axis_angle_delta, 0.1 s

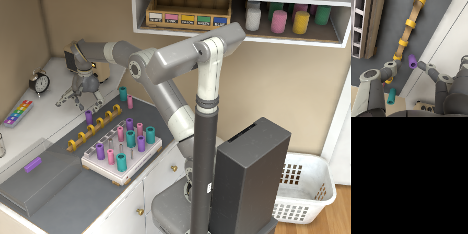R 776 12 923, 4 4 -100, 81 58 5, 41, tips 0 -33 175, 30 125 157, 0 31 178, -30 124 157. Base. Camera -505 680 1986, 57 -53 -62, -68 -74 1

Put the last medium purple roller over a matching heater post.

position: 2.5 -1.0 -1.6; rotation: -0.05 -0.45 -0.89 1.1; gripper: 4.0; thumb: 0.0 0.1 0.0; index: 0.0 0.1 0.0; middle: 0.0 0.0 0.0; ring: 0.0 0.0 0.0
base: 0.0 0.0 0.0
